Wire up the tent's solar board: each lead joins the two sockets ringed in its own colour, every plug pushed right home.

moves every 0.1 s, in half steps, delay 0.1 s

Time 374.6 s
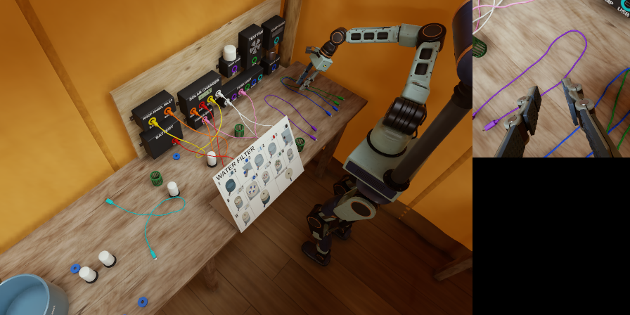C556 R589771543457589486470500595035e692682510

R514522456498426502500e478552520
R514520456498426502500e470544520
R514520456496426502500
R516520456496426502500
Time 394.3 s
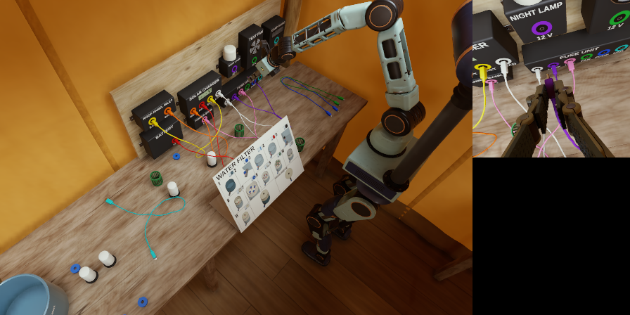C556 R524743525460584537568500573012e615632470

R468512532
R486508516
hold
hold
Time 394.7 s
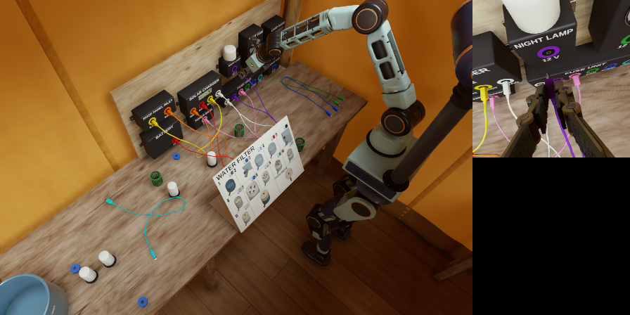C556 R515745532460584538569500572012e610638476

hold
R496500510
R492500520
R490500524502500500500
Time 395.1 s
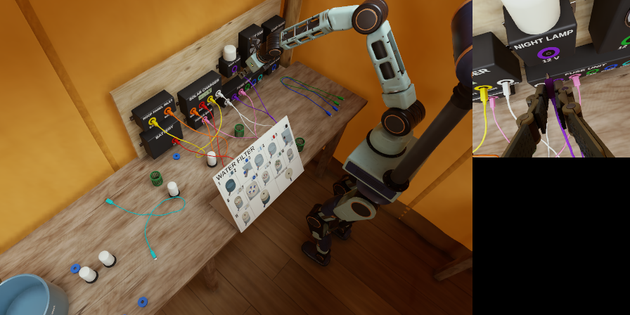C556 R515745533460583538569500573012e610639476

R490500522502500502500
R490500518
R488498514
R488500510
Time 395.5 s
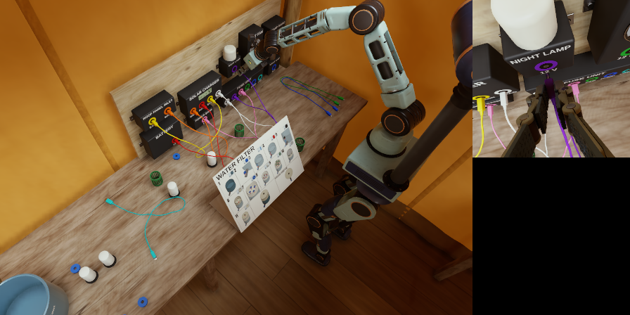C556 R513745538459583538569500573012e609641479

R490500510
R490500510
R492498510
R488500510
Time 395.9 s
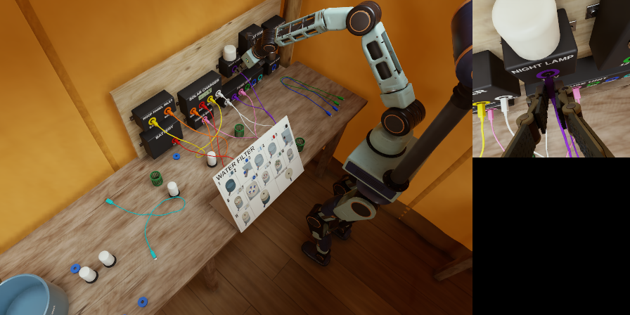C556 R511745540460583538569500573012e608644481

R486500512
R484500514
R484500514
hold
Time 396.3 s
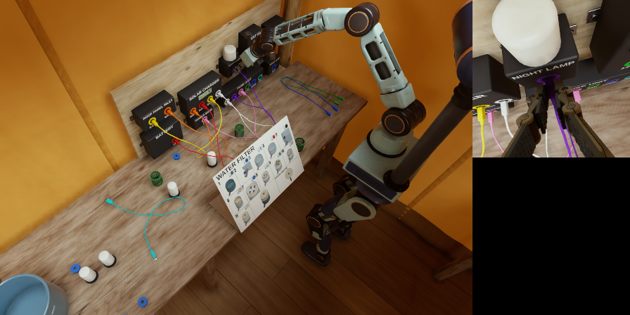C556 R509745541460584538569500572012e607645482

hold
R494500506
R498500500502500504523
R500500498
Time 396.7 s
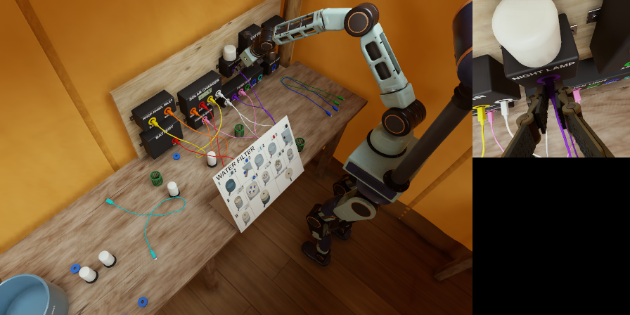C556 R509745541460584538569500572012e607645482

hold
hold
hold
hold
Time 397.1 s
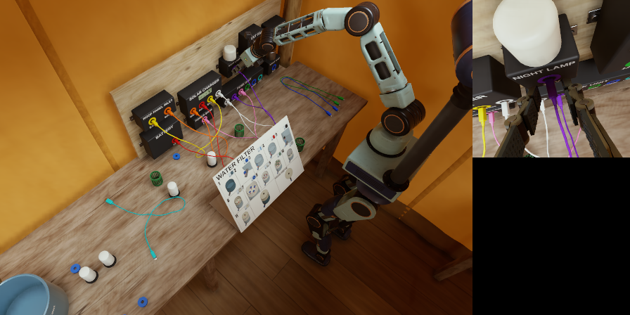C556 R509745541459583538569500572035e607645481

R502498498
R512488490
R526480476
R550492454500498498500
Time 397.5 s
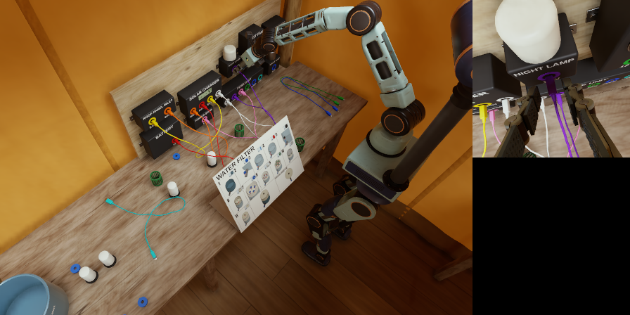C556 R511743539459583538569500572035e608643480

R570514432496494494500
R580530422492490490500
R582538422490486488533e546472492
R580542422486482484500
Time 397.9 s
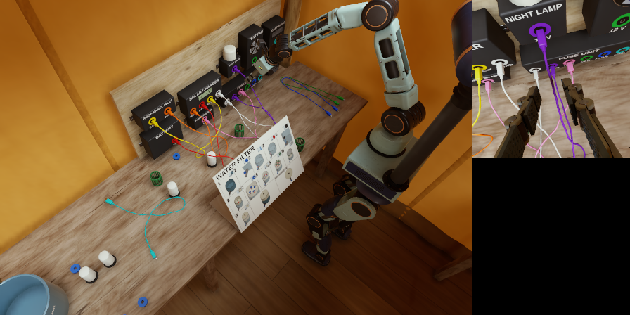C556 R527747525461586534565500576035e616634473

R580544422484480480500
R580544420484478478500
R580544418484478478500
R582544420484476476500
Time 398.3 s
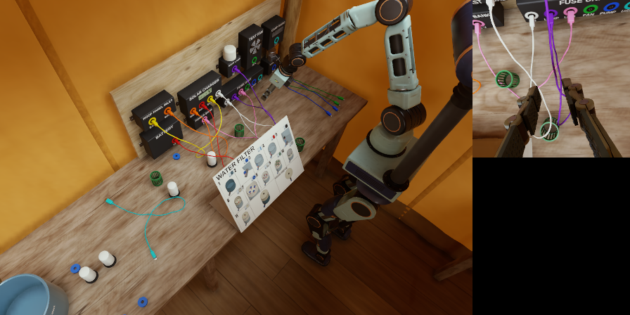C556 R544756508470593520553499585037e625630474

R582544422484476474500
R582542420486476474500
R582542420488478476500e506504510
R580544422490480478500e498504506
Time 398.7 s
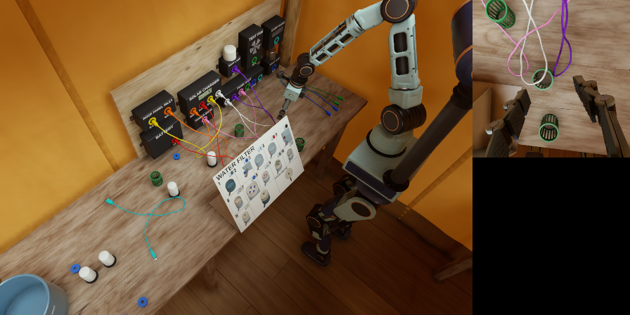C556 R563765491485599507537500593068e629630475

R578546424492482480500e488504502
R570550432494484482500
R560550444496490486500
R538550464
